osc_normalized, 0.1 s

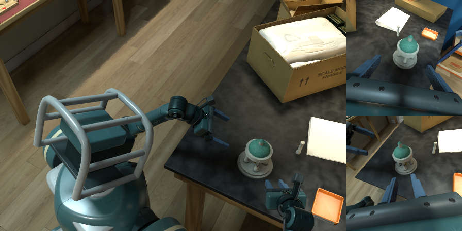R 492 -246 170, 52 66 -54, 78 -62 -1, 33. L 524 6 173, 60 -57 -56, -72 -69 -6, 110. Base. Camera -120 -484 1141, 42 52 -75, 77 -64 0

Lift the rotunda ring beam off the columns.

[-0.001, 0.039, -0.042, -0.030, 0.009, -0.029, 0.41, 0.071, -0.095, -0.067, -0.014, 0.027, -0.002, -1.00, 0.000, 0.000, 0.000]
